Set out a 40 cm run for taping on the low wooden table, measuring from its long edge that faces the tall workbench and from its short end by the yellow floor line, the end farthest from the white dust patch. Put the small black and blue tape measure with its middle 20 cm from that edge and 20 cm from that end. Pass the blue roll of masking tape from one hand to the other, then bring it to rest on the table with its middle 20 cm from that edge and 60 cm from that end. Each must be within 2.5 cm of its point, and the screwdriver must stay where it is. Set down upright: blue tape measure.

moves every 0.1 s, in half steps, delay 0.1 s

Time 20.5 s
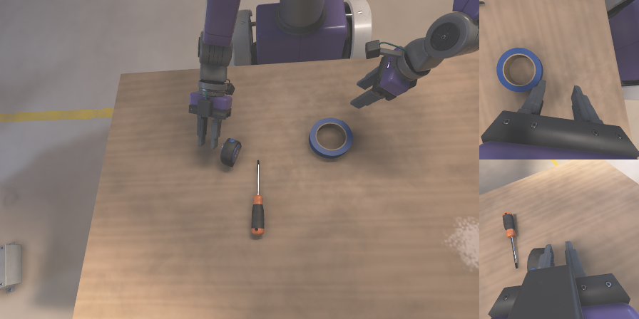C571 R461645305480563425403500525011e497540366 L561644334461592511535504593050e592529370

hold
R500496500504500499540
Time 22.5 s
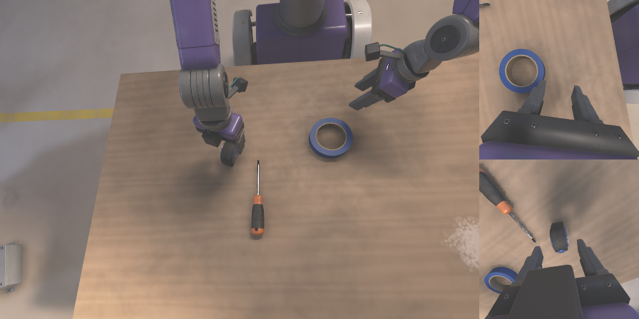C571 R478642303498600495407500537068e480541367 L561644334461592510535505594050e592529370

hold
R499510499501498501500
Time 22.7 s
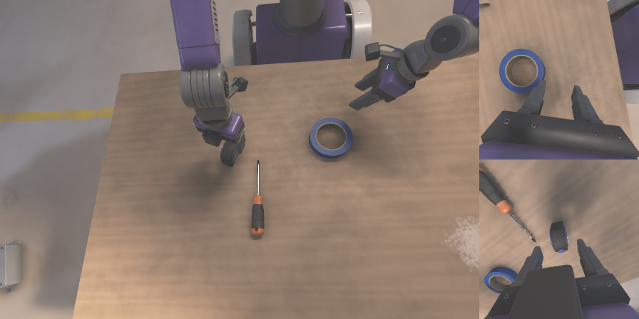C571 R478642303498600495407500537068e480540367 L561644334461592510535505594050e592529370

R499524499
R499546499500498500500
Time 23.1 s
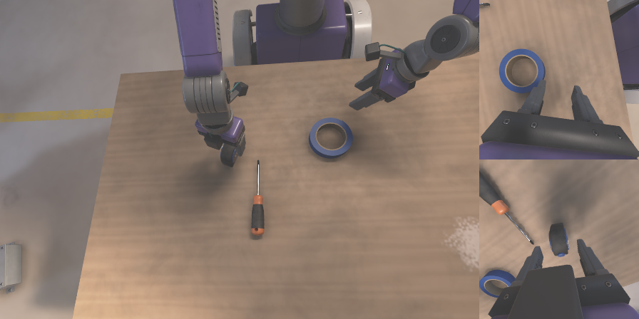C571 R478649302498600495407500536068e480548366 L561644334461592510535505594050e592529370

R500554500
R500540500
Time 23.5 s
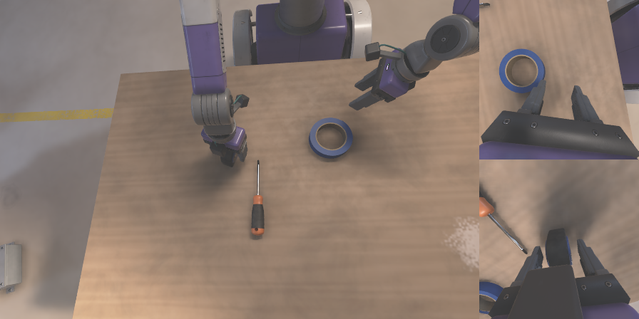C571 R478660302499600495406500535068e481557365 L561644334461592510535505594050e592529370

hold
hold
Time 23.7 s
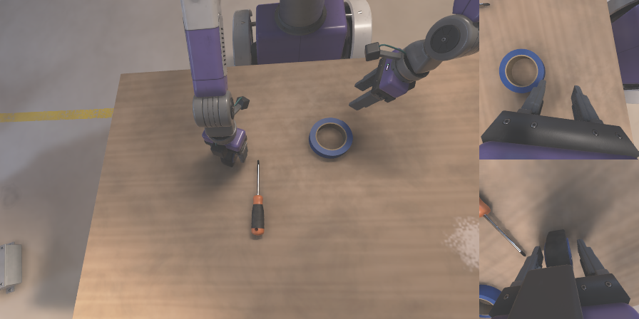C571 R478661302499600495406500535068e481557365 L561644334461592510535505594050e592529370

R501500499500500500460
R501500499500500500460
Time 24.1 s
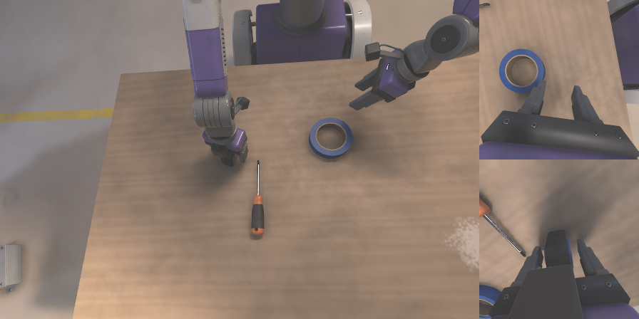C571 R478661302499600495406500535068e481557365 L561644334461592510535505594050e592529370

hold
R500500500500500500460
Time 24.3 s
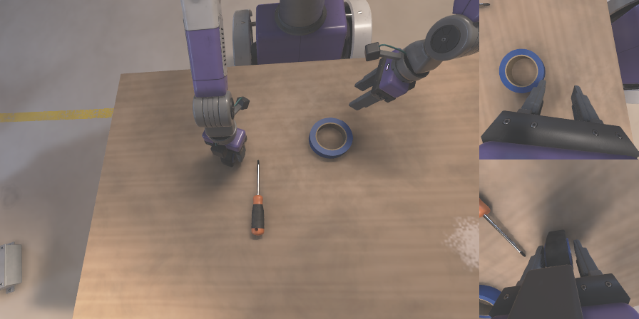C571 R478661302499600495406500535041e481557365 L561644334461591510535505594050e592529370

R500500500500500500460
hold
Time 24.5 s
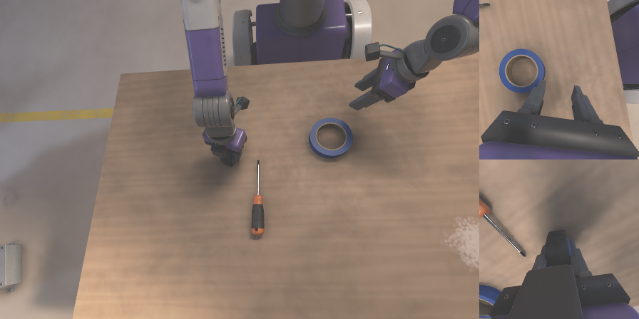C571 R478661302499600495406500535036e481557365 L561644334461591510535505594050e592529370

R500496500
R497480500
R493458501
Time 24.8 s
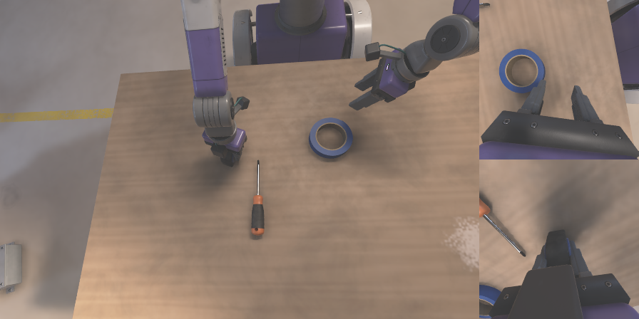C571 R478660302499600495406500535036e480556365 L561644334461592510535505594050e592529370

R487450507
R482456510
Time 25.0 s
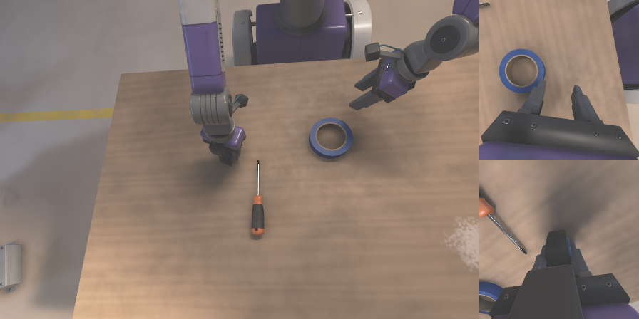C571 R477655303499600495406501535036e479550366 L561644334461591510535505594050e592529370

R486474508
hold
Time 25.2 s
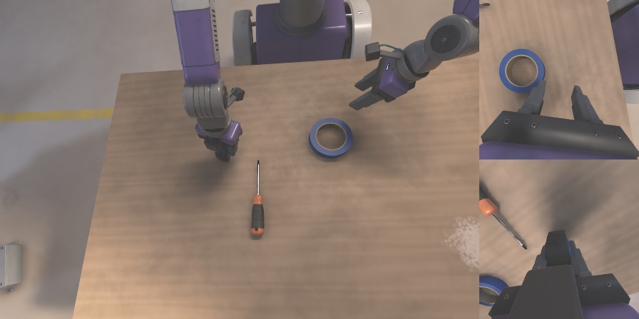C571 R475651304499600495406501535036e478546366 L561644334461591510535505594050e592529370

hold
hold
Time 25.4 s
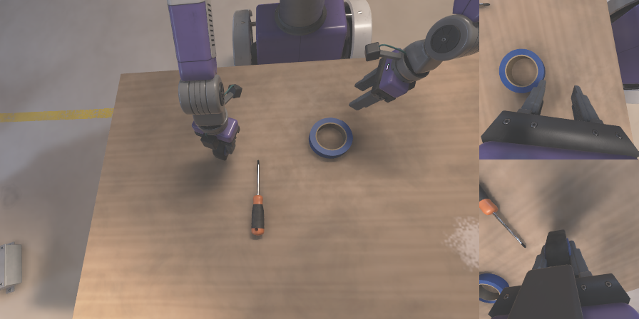C571 R475651304499600495406500535036e478546366 L561644334461591510535505594050e592529370

R489494506500504500500 L499500499500498500500
R472490514500510500500 L497502497501496501500
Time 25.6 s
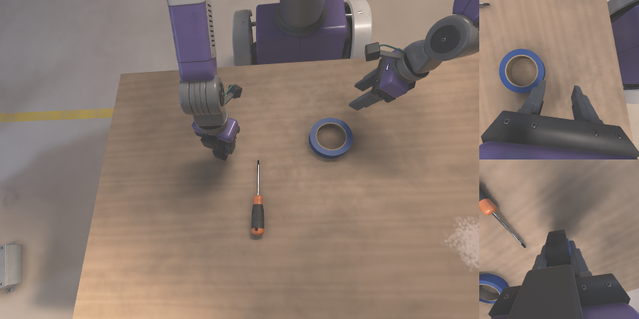C571 R473650305498600495407500537036e477546367 L561644334461591510534505594050e592529370

R446488528500518500500 L492502494501494504500
R428486538500526500500 L489504491503492506500
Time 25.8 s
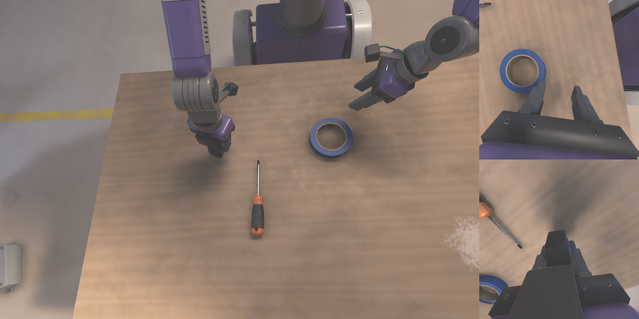C571 R466649308498600495410500544036e474543368 L560645333459591509531504595050e592530370

R415486545500532500500 L486504489503488506500
R409488547501532501500 L483506486503486509500
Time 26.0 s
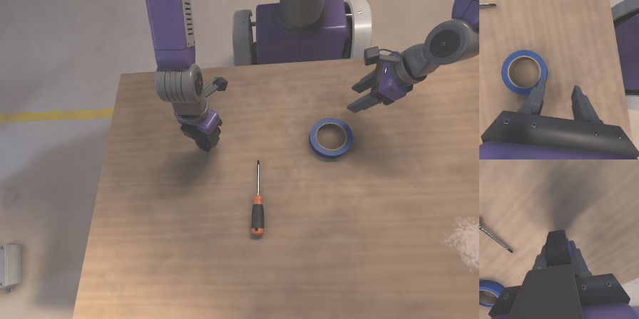C571 R456648313497600495417500555036e470539370 L558645332456589509527504596050e592532370

R408494549500532500500 L482506481503484509500
R409498547500534500500 L482508481503482509500
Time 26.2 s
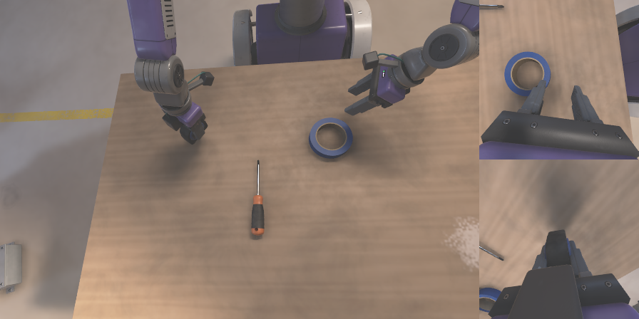C571 R449647317497600496422500562036e464537372 L557646330454588507522503597050e593534369

R408508549500534500500 L479508481504482510500
R415518547500532500500 L479508481504482510500
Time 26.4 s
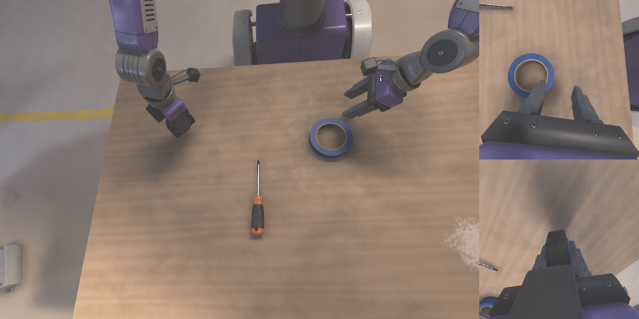C571 R436649324496600496433500574036e459536375 L554647327449586505514502599050e593536369

R432534536500528500500 L480510483503484509500
R453546524500524500500 L483508486503484509500
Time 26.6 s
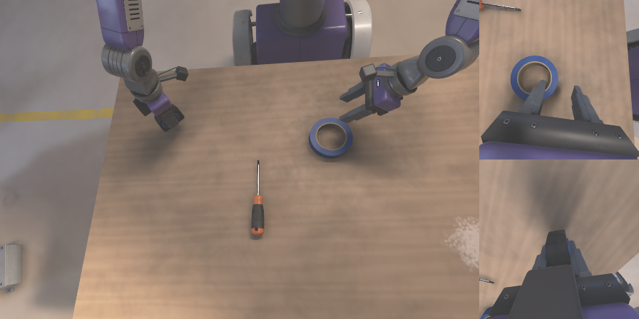C571 R430653328496600497441501581036e455539376 L551648326446584503508501600050e594538368

R476544513501514501500 L489510489504486507500
R490532504 L493510490503490506500
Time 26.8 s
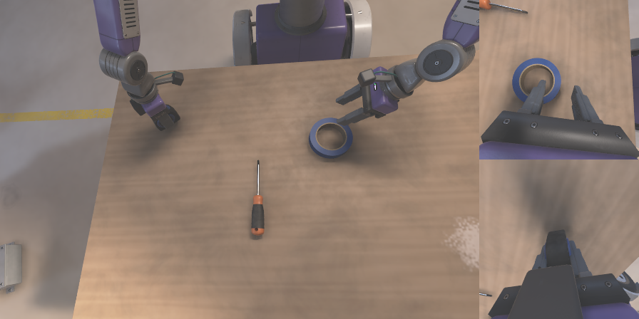C571 R428657329496600497444500583036e454543376 L551649325444583502503500600050e594540368

R499522501 L496508496501494504500
R499516501499502499524 L499506499500496503500
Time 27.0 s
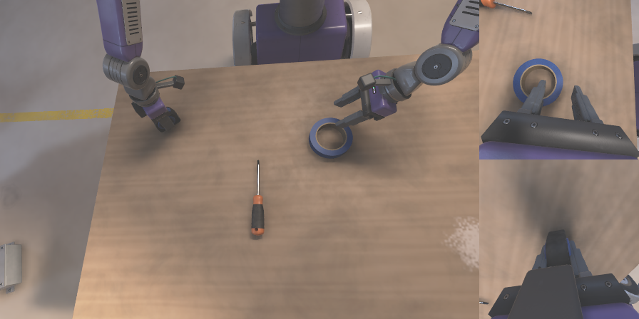C571 R427660329495600498444499583036e454546375 L550650324443582501501499600050e595542367

R500508500
R500502500500500500500
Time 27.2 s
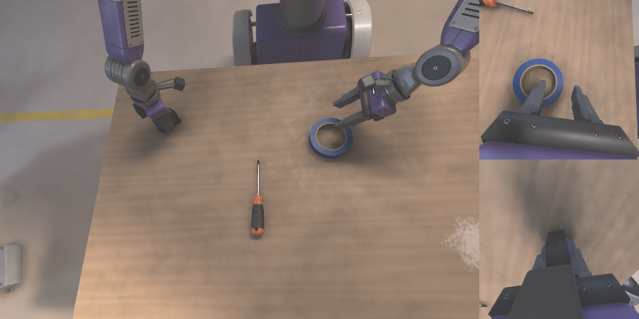C571 R427661329496600497445500584041e453547375 L550650324442582500500500600050e595542367

R503502500
hold
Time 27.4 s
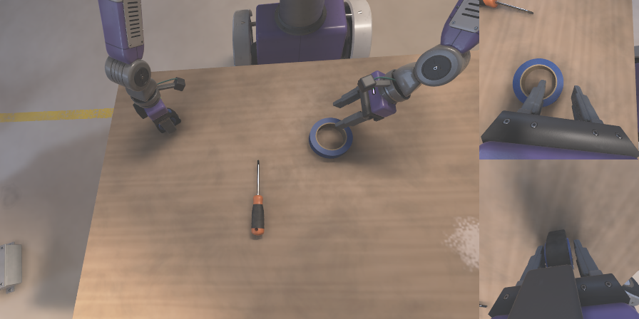C571 R427661329496600497445500584060e453547375 L550650324442582500500500600050e595542367

hold
hold
R500500500
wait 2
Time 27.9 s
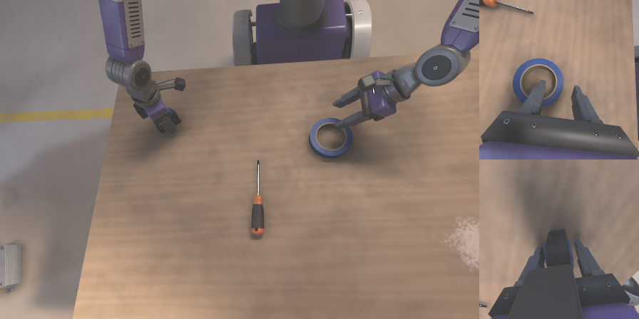C571 R428661329496600497445500583060e453547375 L550650324442582500500500600050e595542367

R500490500 L493506501
R500474500 L487514501
R500452500 L482526501
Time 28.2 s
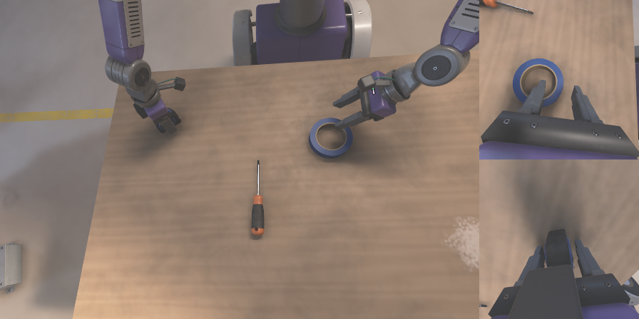C571 R428658329496600497445500583060e453544376 L549652324443582500500500600050e595543367

R501434499500500500490 L480536500
R510424499501504496500 L483538500
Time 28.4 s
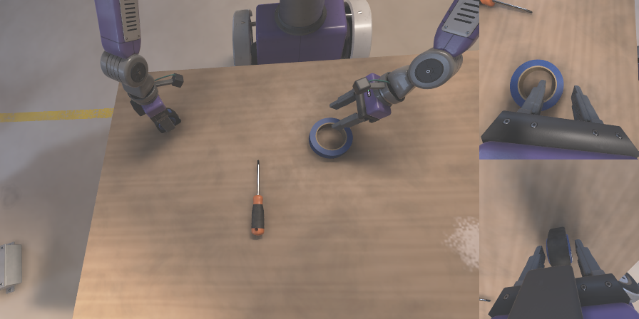C571 R428653329496600497445500583060e454538377 L547654324442582500500500600050e593547366

R524426499503508492500 L492534500500500500460
R550444493504510487500 L496528501500498500460
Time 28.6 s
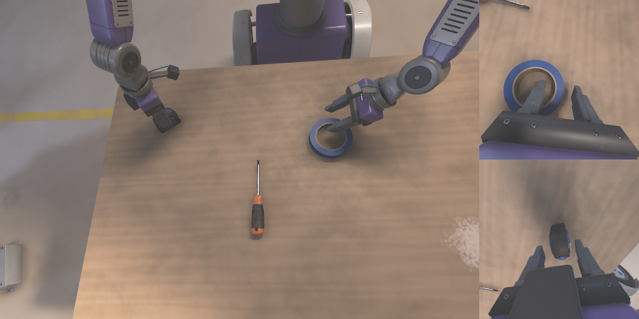C571 R429645329498600497447501585050e455532378 L545658324442582501500500600050e592551366

R574468489506512486500e514478500 L497520500499498499460
R588484487506514483500 L497510500
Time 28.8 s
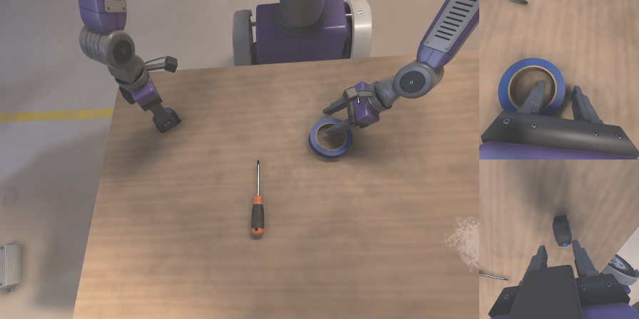C571 R436639328503600499450502587050e456529378 L545661324443582500499500600050e592552366

R592490485506514483500
R595494485504514484500 L500500500500500500465
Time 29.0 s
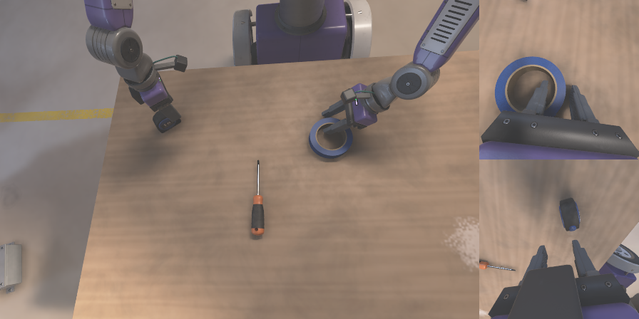C571 R445638326509600501455503589050e459528378 L545662324443582500499500600027e592552366

R595496485504512484500
R593494484504512484500
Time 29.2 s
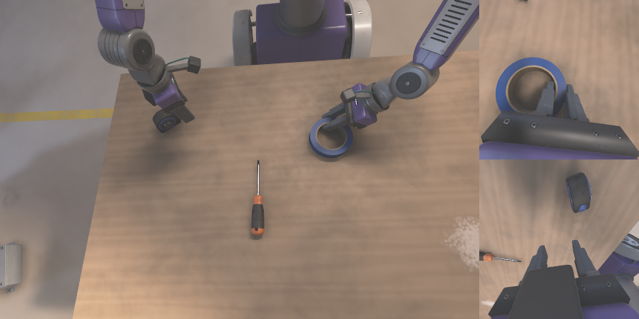C571 R456637325515599502460504592050e462528376 L545662324443582500499500600021e592552366

R593492484506514483500
R593494487506514483500
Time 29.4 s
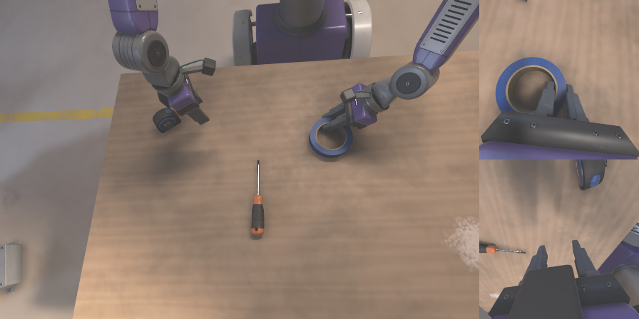C571 R466637323520598503465505594050e465528375 L545662324443582500499500600021e592552366

R592494485504514484500
R593492484504514484500
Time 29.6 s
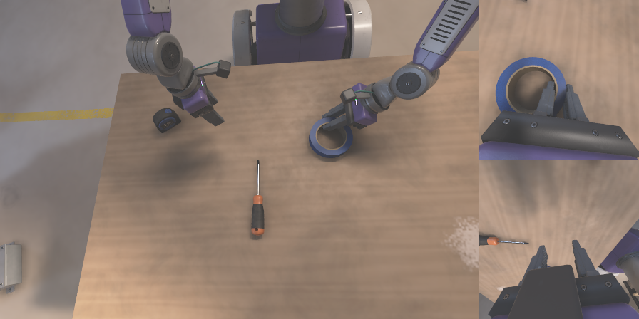C571 R476636321527596504470505595050e468529374 L545662324443582500499500600021e592552366

R593492484504514484500
R593494484504512484500 L500492500
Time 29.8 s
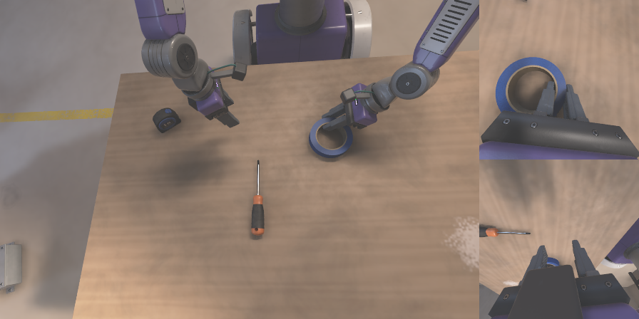C571 R489635319534594504477504597050e471529372 L545662324443582500499500600021e592552366

R592494482503512483500 L500480500
R593492484504514482500 L497462500
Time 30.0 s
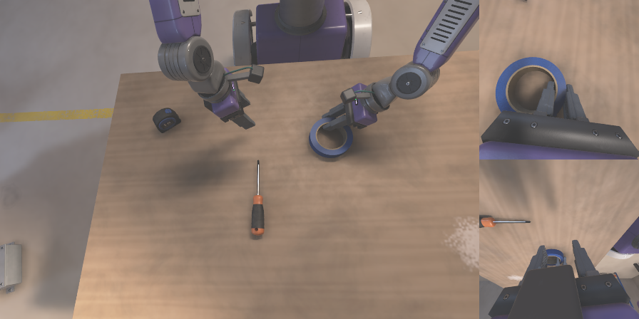C571 R500634317540592503482504598050e474531371 L545660324443582500499500600021e592551366

R592492485506514483500 L491446506
R593492484504514484500 L481440515
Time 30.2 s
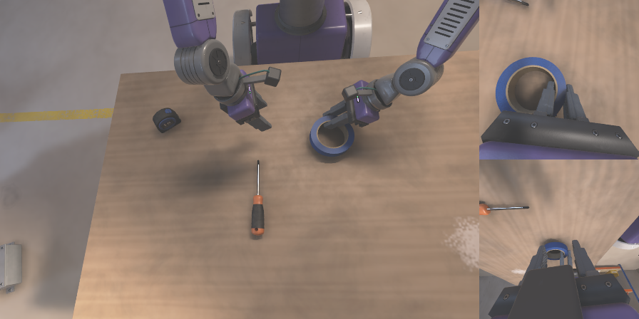C571 R510633315546589503488503599050e477532370 L544654325443582499499500600021e592545366

R592492485504514484500 L471444525
R584492485504512484500 L463456531
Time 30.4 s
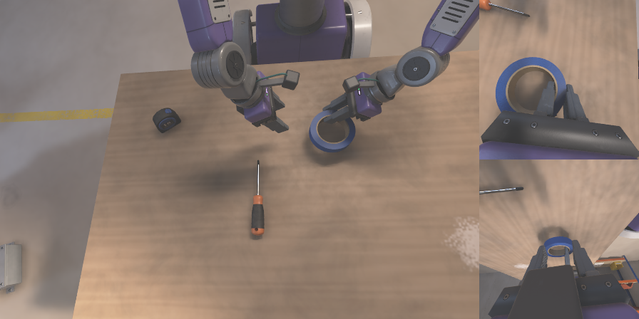C571 R520632314551586502493502600050e480534369 L541648328443582499499500600021e592539368

R575492485503512486500 L462468532
R555496491501508490500 L470482527
